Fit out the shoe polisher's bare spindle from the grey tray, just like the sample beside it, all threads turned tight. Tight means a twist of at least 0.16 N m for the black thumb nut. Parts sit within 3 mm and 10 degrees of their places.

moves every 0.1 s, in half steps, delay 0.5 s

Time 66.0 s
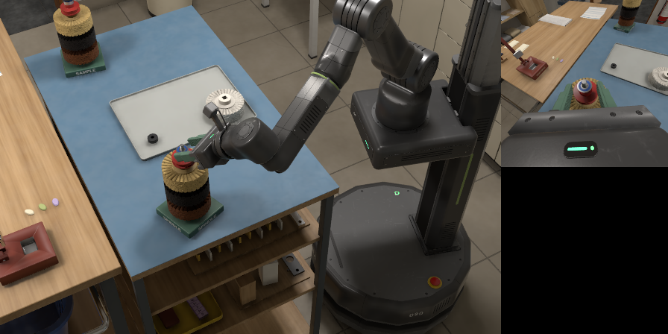C548 R458796535428556542551500586046e558725569

R486534590484502477500
R470546577485502476500
R457558568485504476500
R446564562485504476500
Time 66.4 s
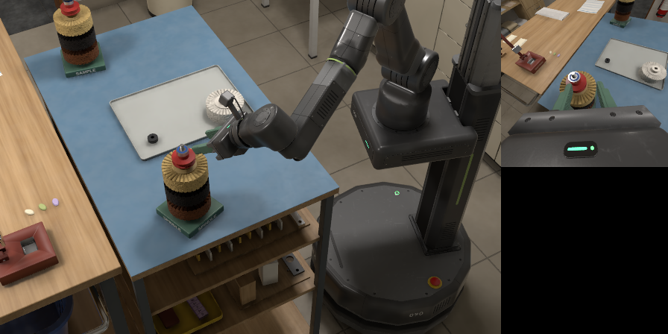C548 R468792539433562540551500586046e566718575

R445566559485502476500
R445566559484502477500
R447566560486504478500
R447566560486502478500
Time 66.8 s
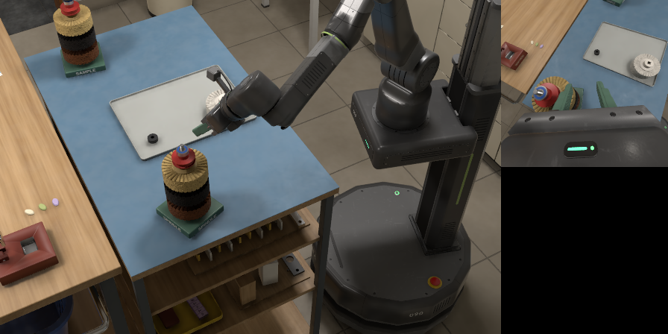C548 R466799558445577533553501585046e564713586

R447566560486502478500
R445564559484504477500
R446564557485504476500
R448562558486502478500
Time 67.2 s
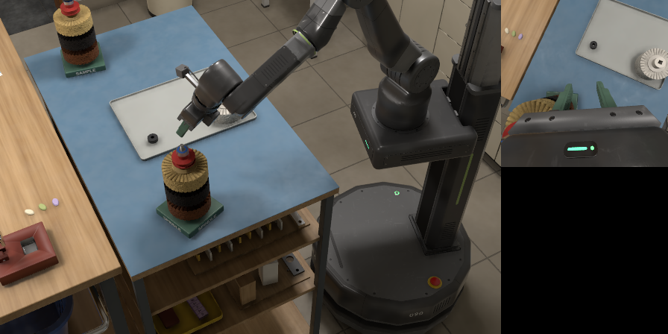C548 R455811569459588525555501584046e551719589

R449560556486502478500
R456554550487502481500
R462546542489502484500
R474532530493502490500
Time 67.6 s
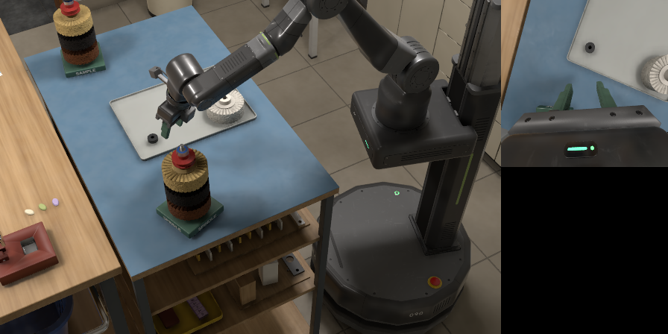C548 R442828583477596514557501582046e535729593

R485520520496500494500
R493508510497500497500
hold
hold
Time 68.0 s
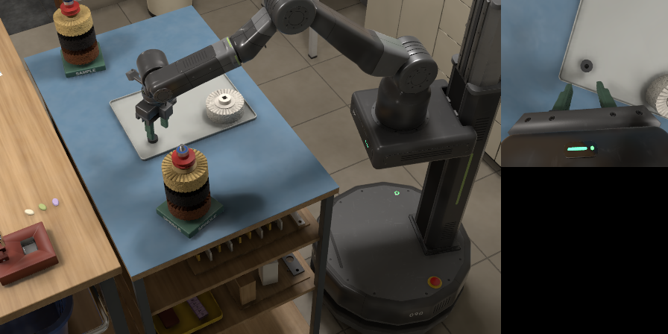C548 R432840593492600505559500581046e518744599

hold
hold
hold
hold
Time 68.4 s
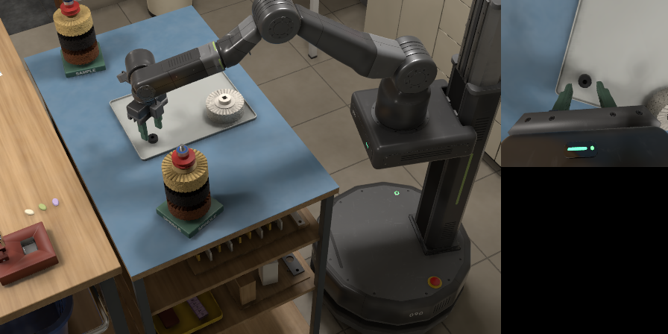C548 R426846599500600500559500581046e512752602

hold
R501500498
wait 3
R502506501
R502516501
R499524502
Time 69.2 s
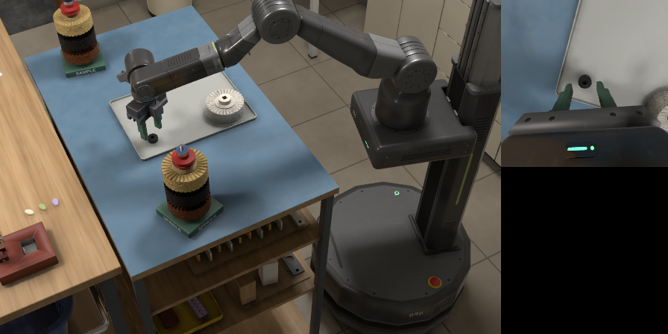C548 R426846599500600500559500580046e512752602

R499526502
R501522503
R502516501
R502508501
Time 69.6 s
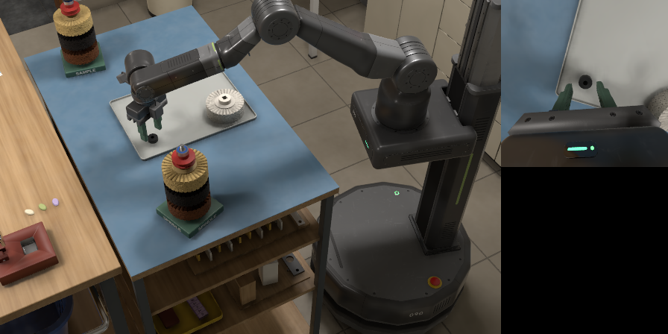C548 R426848599500600500559500580046e512752602

hold
hold
hold
R502498501500500500460
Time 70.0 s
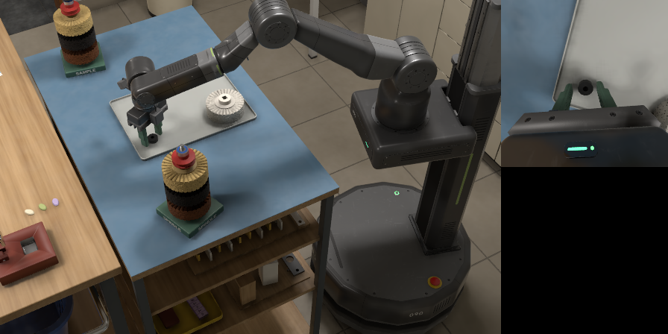C548 R426853600500600500559500580046e510755602

R502498501500500500460
R502498501500500500460
hold
R503498499500500500460
hold
R502492501
R502478501
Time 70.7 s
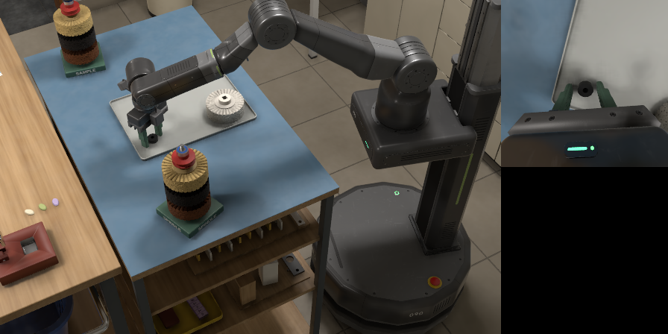C548 R426854600500600500559500580046e510756602

R504460495
R507442488500498500500
R514432473500490500500
R523430458500478500500
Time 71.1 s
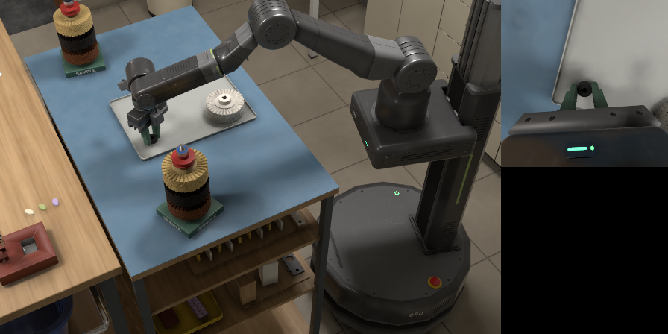C548 R426854599500600500559500580027e510756602

R529430445500470500500
R532426438500468500500
R535424435500468500500
R535422435500468500500
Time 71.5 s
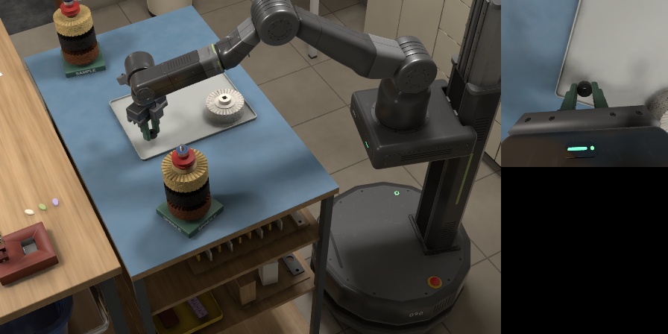C548 R426848599500600500559500581027e512752602

R534422434500468500500
R533422436499468497500
R533424436499470497500
R533422436500470500500
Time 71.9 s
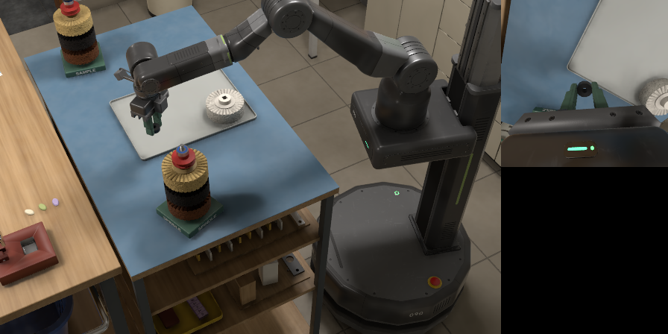C548 R431831587500600500542500591027e519743597

R535424435500468500500
R535422435500468500500
R533424436500470500500
R533424436498470499500
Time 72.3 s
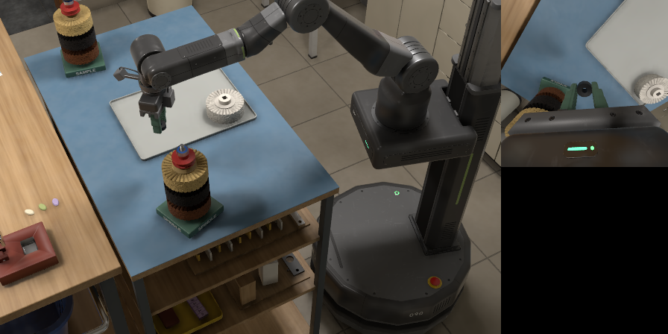C548 R439815573500600500519500598027e527736592

R533426440498468499500
R531432446500468500500
R529452449500478500500
R526478450500490500500
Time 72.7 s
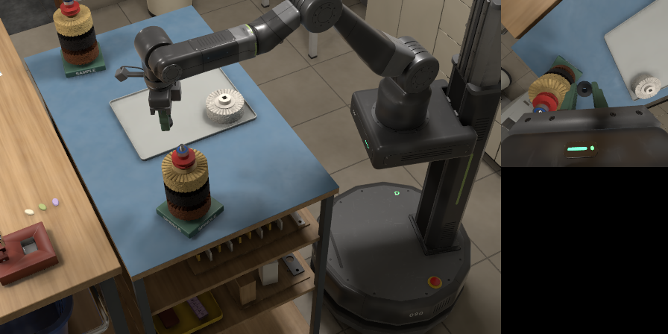C548 R445798559500600500496500600027e534732586

R521498461
R515510476
R509510491498500499500
hold
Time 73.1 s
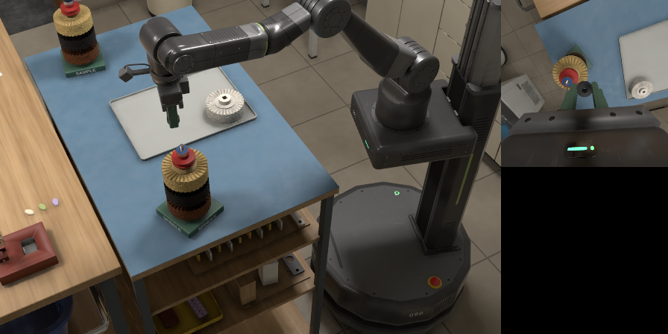C548 R452783545500600500472500596027e537732581

hold
hold
hold
hold
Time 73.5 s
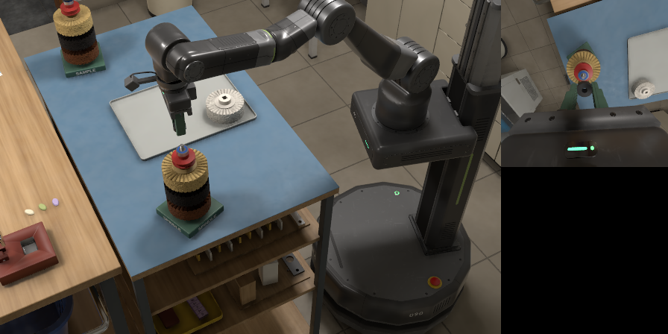C548 R456781536500600501468499595027e539733576

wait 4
R502498505
hold
hold
hold
R501508503
R501522503
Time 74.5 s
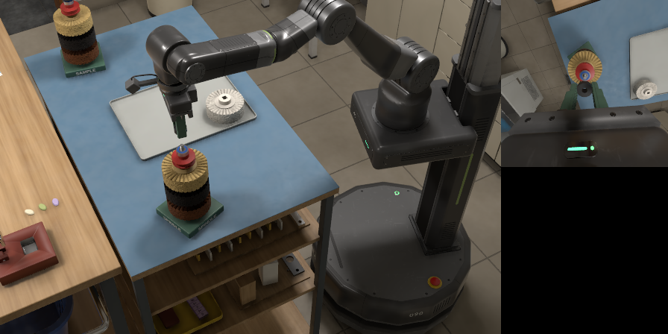C548 R456782536500600500468500595027e539733576

R501534503
R501538503
R501532503
R501524503
R501518503
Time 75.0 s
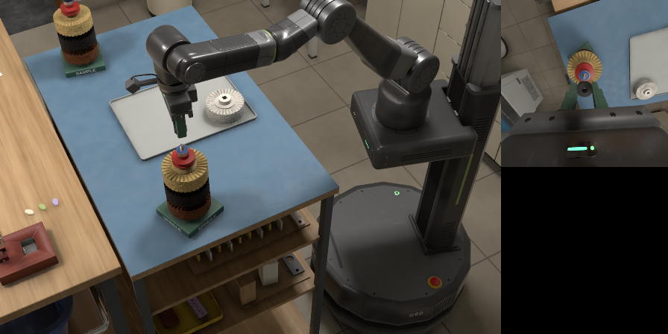C548 R456782536500600500468500595027e539733577

R503516503
R503514503
R503510503500508500500
R503506503500546500500
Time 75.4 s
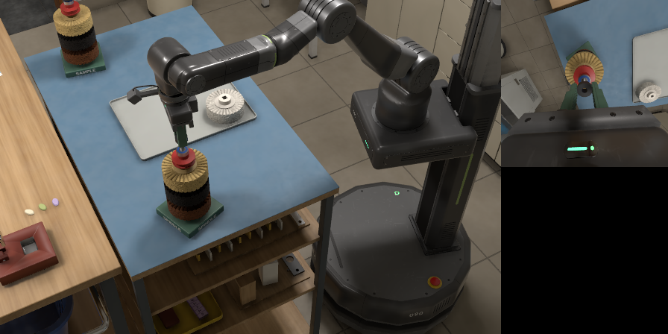C548 R456790536500600500468500595027e539732577

R503506503500586500500
R503506503500606500500
R503504503500610500500
R503504503500612500500
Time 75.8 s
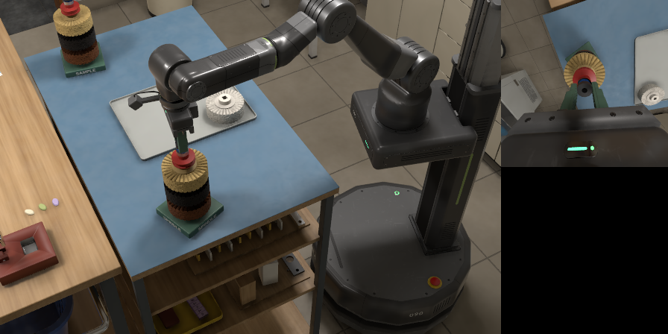C548 R456794536500600500468500595027e540732577

R504504502500612500500
R504504502500612500500
R504504502500612500500
R502504501500612500500
